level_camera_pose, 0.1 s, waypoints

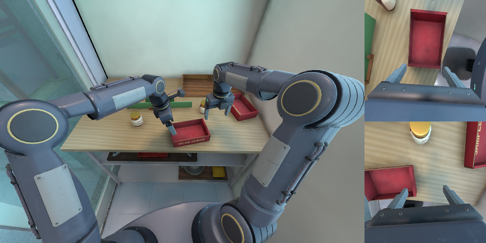R 166 483 476, 4 100 1, 97 -4 22, 93. L -49 490 427, 24 97 6, 21 0 -98, 97. Base. Camera 607, 0 74 67, 100 0 0
R541621369504600501597496522093 L488623357524597506521500402097 B500500500

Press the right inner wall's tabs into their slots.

R549617371505600501597495522100 L479617355524597505521500402100
